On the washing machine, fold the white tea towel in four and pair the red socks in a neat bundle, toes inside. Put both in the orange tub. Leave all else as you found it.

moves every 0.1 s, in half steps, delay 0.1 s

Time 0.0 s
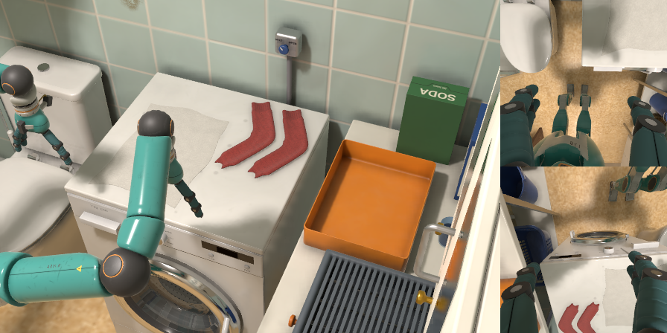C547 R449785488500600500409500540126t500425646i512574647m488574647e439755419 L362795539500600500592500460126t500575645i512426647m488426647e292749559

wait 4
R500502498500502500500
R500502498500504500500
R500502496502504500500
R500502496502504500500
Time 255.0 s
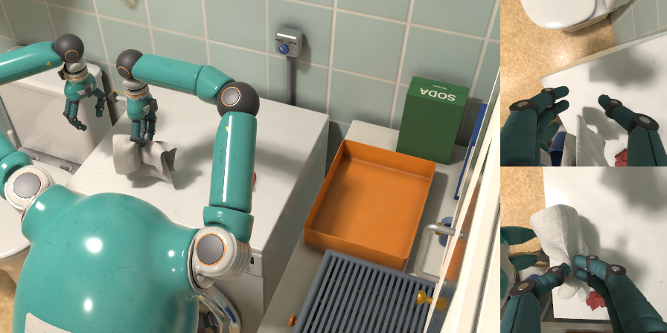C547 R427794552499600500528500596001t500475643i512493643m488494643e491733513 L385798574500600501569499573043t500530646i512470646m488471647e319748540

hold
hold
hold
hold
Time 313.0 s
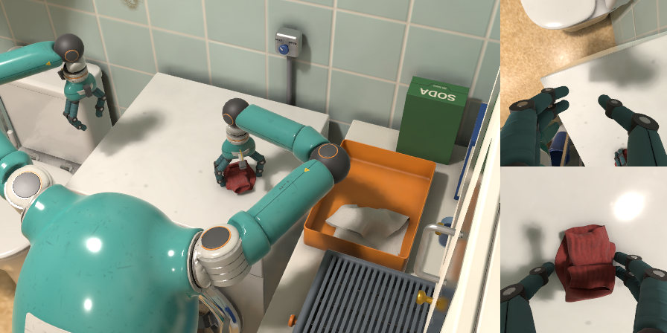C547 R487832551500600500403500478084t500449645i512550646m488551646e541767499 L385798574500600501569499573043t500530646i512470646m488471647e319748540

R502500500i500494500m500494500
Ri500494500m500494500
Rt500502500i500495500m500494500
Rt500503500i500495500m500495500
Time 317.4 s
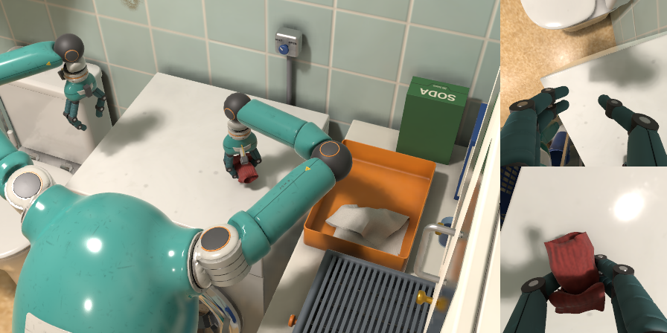C547 R489823549500600500403500478005t500484646i512505647m488506647e542762496 L385798574500600501569499573043t500530646i512470646m488471647e319748540

R512442493
R510450493
R506464496
R504480498i500476486
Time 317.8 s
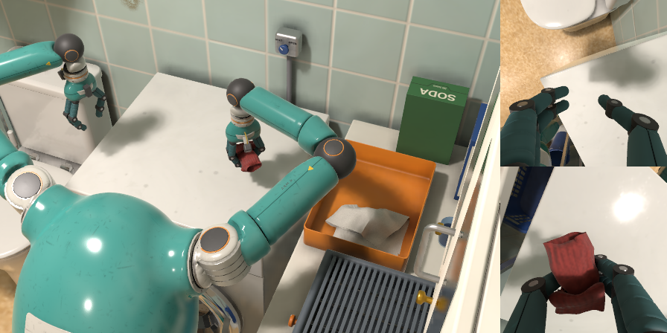C547 R491813548500600500403500477005t500484646i512505647m488506647e543758494 L385798574500600501569499573043t500530646i512470646m488471647e319748540

hold
hold
hold
hold
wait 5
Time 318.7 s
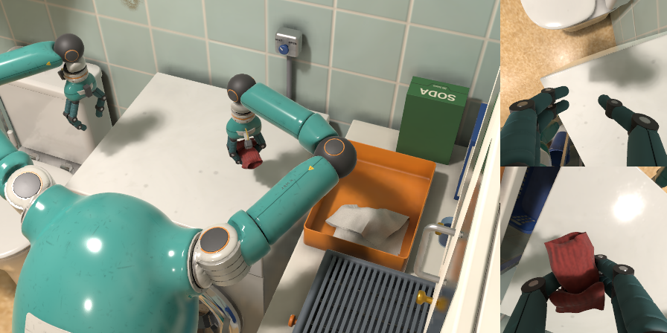C547 R491810548500600500403500477005t500484646i512505647m488506647e543757494 L385798574500600501569499573043t500530646i512470646m488471647e319748540

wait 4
R522492498
R546484499e518490473
R574474499e523486462
R594468499e529490454
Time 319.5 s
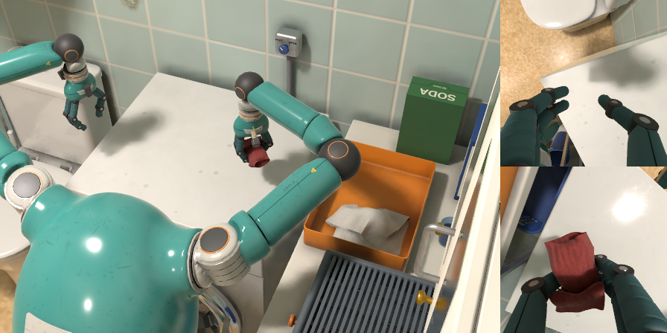C547 R498808547500600500403500477005t500484646i512505647m488506647e545756491 L385798574500600501569499573043t500530646i512470646m488471647e319748540

R608468496e531496450
R614468496500502500500e527496452
R616478498500512500500e521496458
R618486500500522498500
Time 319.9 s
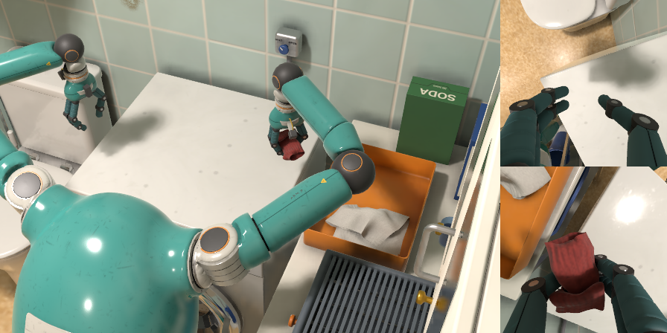C547 R522801547499600500402499479005t500484646i512505647m488506647e551755481 L385798574500600500569500573043t500530646i512470646m488471647e319748540

R620494499500532498500
R622502497500538498500
R622504497502540498500
R618506498500538498500e503502492
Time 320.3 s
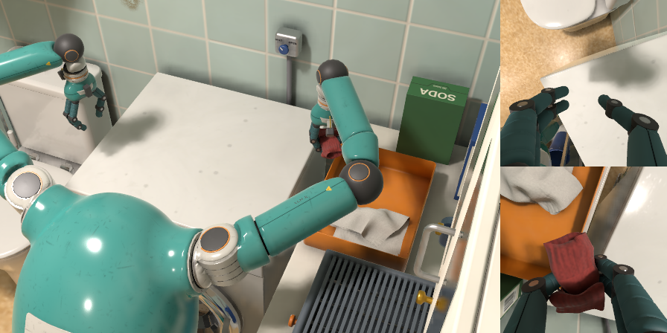C547 R551800546500600500400500507004t500484646i512505646m488506647e555756473 L385798574500600501569499573043t500530646i512470646m488471647e319748540

R614506498500538498500
R610506500500540498500
R594516499500532498500
R570528499500520498500
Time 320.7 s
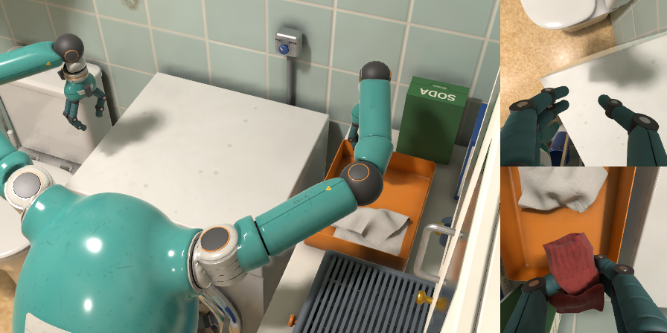C547 R574802546499600500406499533004t500484646i512505646m488506647e554758476 L385798574500600501569499573043t500530646i512470646m488471647e319748540

R550542498502510498500
R536552499
R526560498i500477487
R516562497
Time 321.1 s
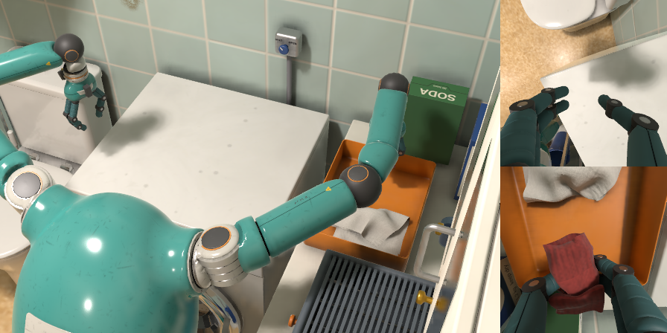C547 R582811546500600500407500537004t500484646i512505646m488506647e555761477 L385798574500600501569499573043t500530646i512470646m488471647e319748540

R510554497e506516498
R506542500
R502536500500500500500
R500536500
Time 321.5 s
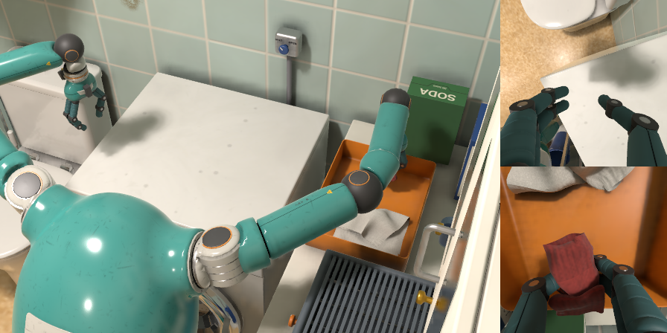C547 R584823545500600500407500537004t500484646i512505646m488506647e556766476 L385798574500600501569499573043t500530646i512470646m488471647e319748540

R502532500
R500528500
R500518500
hold
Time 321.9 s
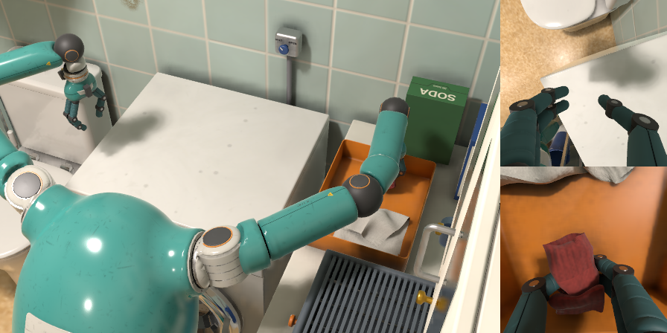C547 R585829545500600500407500537004t500484646i512505646m488506647e556769476 L385798574500600501569499573043t500530646i512470646m488471647e319748540

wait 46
Rt500532482
Rt500524487i500485492m500483491
Rt500499497i500512500m500510499
Rt500473501i500530502m500533501
Rt500466500i500536501m500539500
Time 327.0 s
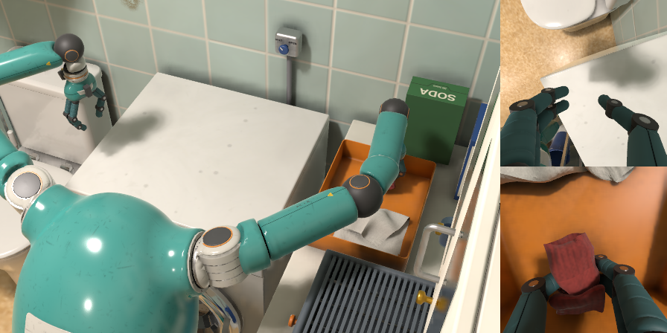C547 R585829545500600500407500537011t500483645i512511646m488511647e556769476 L385798574500600501569499573043t500530646i512470646m488471647e319748540

Rt500469500i500533500m500533499
Rt500486499m500517498
Rt500496500i500509499
Rt500501500
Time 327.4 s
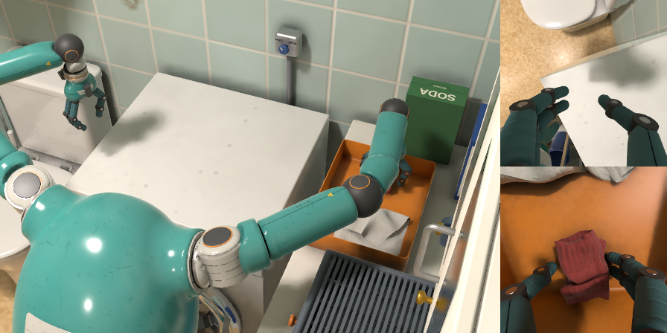C547 R585829545500600500407500537078t500450645i512545647m488547647e556769476 L385798574500600501569499573043t500530646i512470646m488471647e319748540

R500484500t500501500
R498464498
R498446496
R498438494m500499500
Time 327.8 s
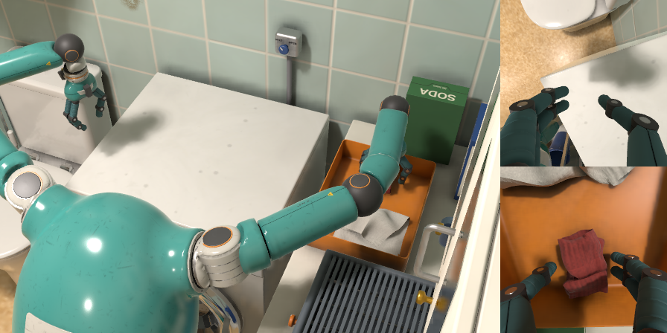C547 R584824545500600500407500537080t500451646i512548647m488549646e556766476 L385798574500600500569499573043t500530646i512470646m488471647e319748540

R498432494
R497432492e494466498 Le500500500
R497436486
R492440476
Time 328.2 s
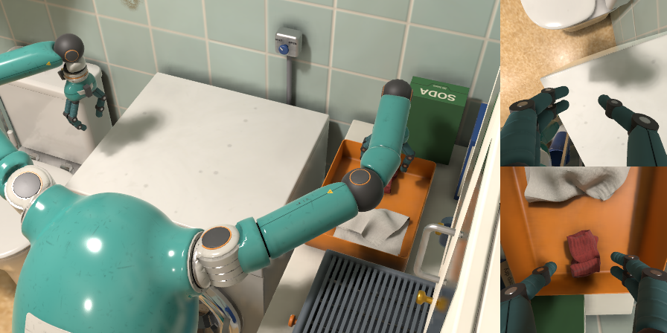C547 R584810544500600500407500537080t500451646i512548647m488548646e555760474 L385798574500600501569499573043t500530646i512470646m488471647e319748540

R487452455
R481466435
R478474419
R474482410
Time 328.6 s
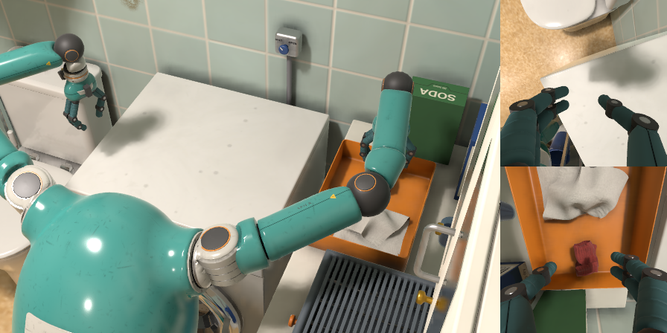C547 R581801535501600500407500537080t500451646i512548647m488548646e558757465 L385798574500600500569499572043t500530646i512470646m488471647e319748540

R471486406
R471488404
R473488406
R476488412
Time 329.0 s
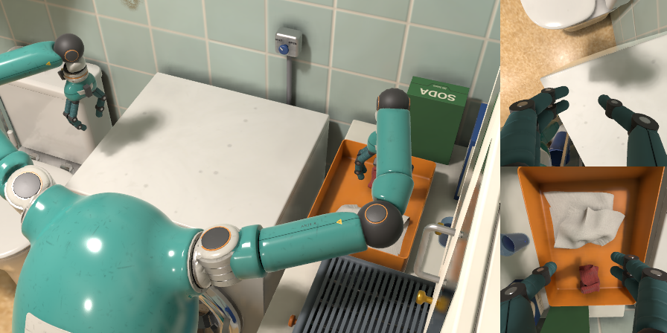C547 R575797515501600501407501537080t500451646i512548647m488548646e560755443 L385798574500600500569499573043t500530646i512470646m488471647e319748540

R479490429
R484492449
R492496472498502502500
R497500490
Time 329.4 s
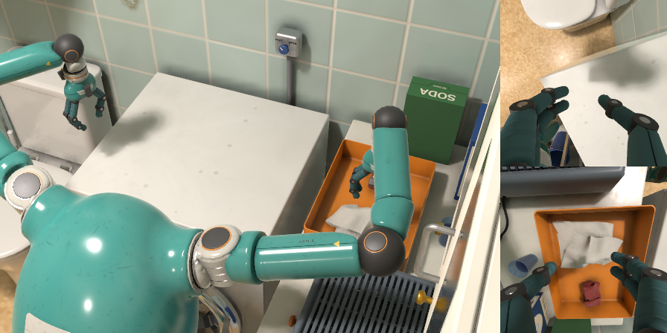C547 R571795498501600500407501537080t500451646i512548647m488548646e558753426 L385798574500600500569499573043t500530646i512470646m488471647e319748540

hold
R500500500
hold
R498500502500498500500
R498500506 B500500498
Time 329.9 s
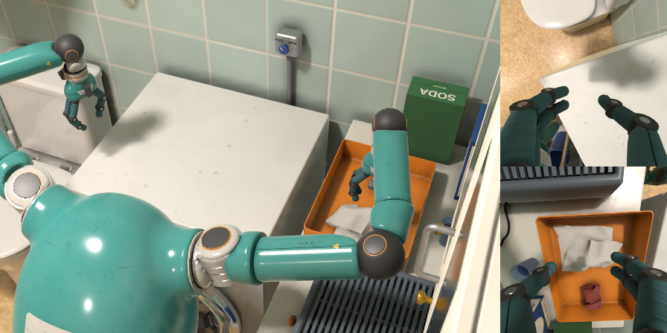C547 R570795498500600500407500538080t500451646i512548647m488548646e558753426 L385798574500600501569499573043t500530646i512470646m488471647e319748540

R495500512500498500500 B500499496
R493500517500498500500 B500499493
R491500519500496500500 B500498492
R490500523500496500500 B500498490
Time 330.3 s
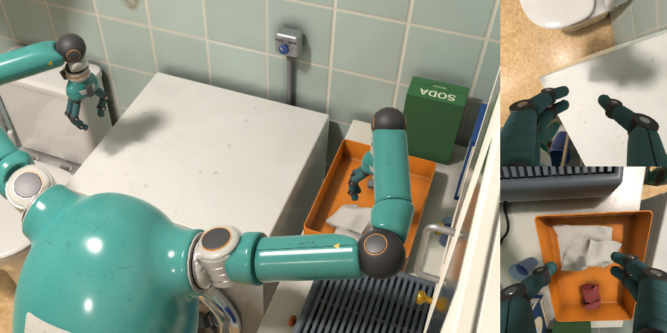C547 R570795498500600500407500537080t500451646i512548647m488548646e559753426 L387798575500600501570499571043t500530646i512470646m488471647e321748542

R488500527500496500500 B500498489
R484500531500494500500 B500497487
R480500535500494500500 B500497485
R483500537500494500500 B499497483
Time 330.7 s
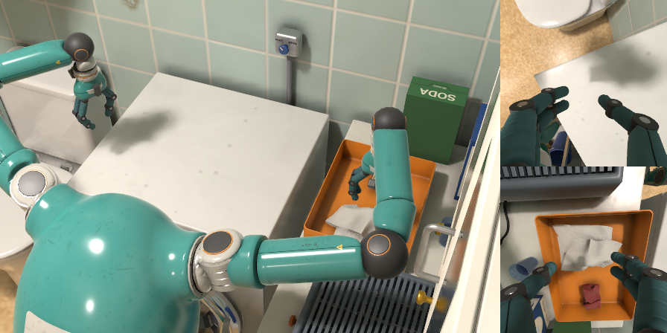C547 R570795498500600500407500537080t500451646i512548647m488548646e560754427 L392798575500600500572499569043t500530646i512470646m488471647e324748544

R481500539500492500500e502492534 B499496482
R477500542502492500500e503492536 B500496481
R475498548502492500500 B500496479
R475502550500492500500 B500495478
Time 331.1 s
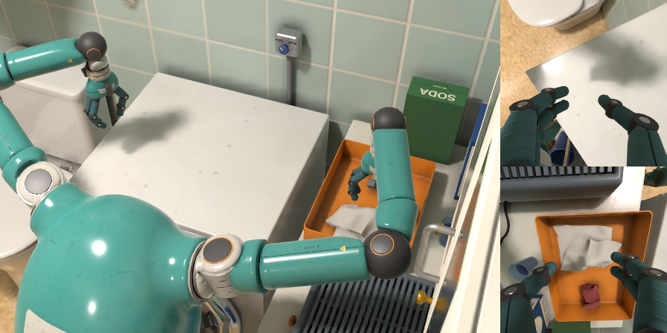C547 R570795498500600500407500537080t500451646i512548647m488548646e561753426 L400798576500600501576499565043t500530646i512470646m488471647e331748548

R474500552500490500500 B500495478
R476500552500490500500 B499495477
R474500554500490500500 B499495477
R470500554500490500500 B500495476
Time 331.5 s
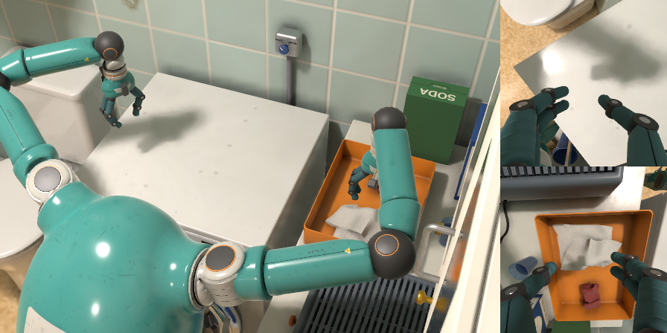C547 R570795499500600500407500537080t500451646i512548647m488548646e563753426 L411798576500600500580500560043t500530646i512470646m488471647e340748553

R472500554500490500500 B500495476
R472502556500490500500 B500495475
R472500556502490500500 B499495476
R472500554502490500500 B499495476
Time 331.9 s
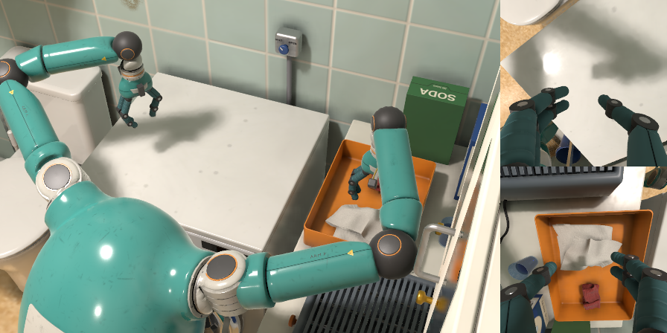C547 R570795499500600499407500537080t500451646i512548647m488548646e564754427 L422798575500600500584500554043t500530646i512470646m488471647e350748557

R472500552500492500500 B499495476
R472500552500492500500e493492549 B500495476
R474500552500490500500 B500496478
R475500550500490500500 B500496479
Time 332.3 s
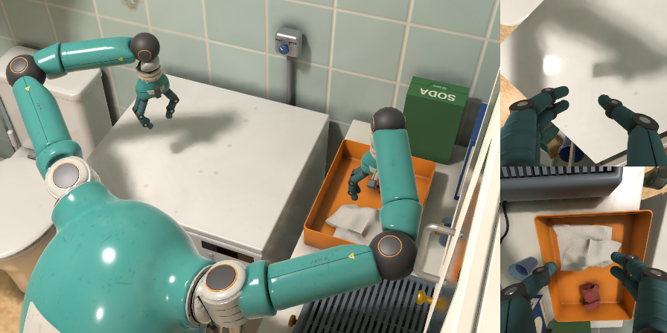C547 R570795498500600500407500537080t500451646i512548647m488548646e564753426 L434798574500600500588500548043t500530646i512470646m488471647e360748561

R475500548500492500500 B500496479
R477500544500492500500 B500496480
R481500539500492500500 B499496482
R481500537502494500500 B499496484
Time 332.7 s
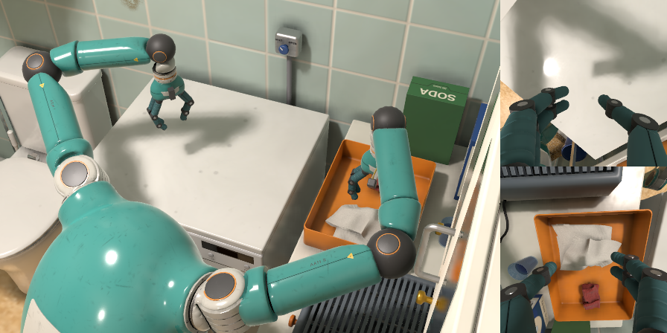C547 R570795499500600499407500537080t500451646i512548647m488548646e563753427 L443798572500600500591500542043t500530646i512470646m488471647e369748564

R480500533502494500500 B500497485
R484500531500494500500 B500497486
R488500529 B500498487
R490500523500496500500 B500498490
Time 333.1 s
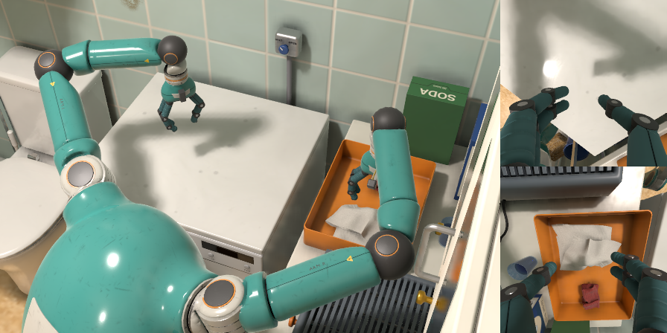C547 R570795499500600500407500537080t500451646i512548647m488548646e562753427 L450798570500600500592500538043t500530646i512470646m488471647e376748565

R489500517 B500498492
R491500515500498500500 B500498494
R495500510500498500500 B500499495
R498500506
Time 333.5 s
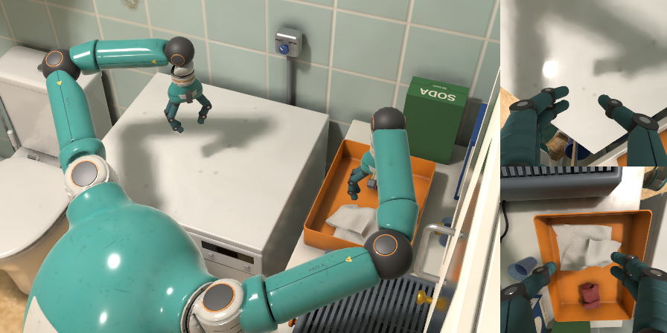C547 R570795499500600500407500537080t500451646i512548647m488548646e562754427 L454798569500600500593500536043t500530646i512470646m488471647e380748566

hold
hold
hold
hold
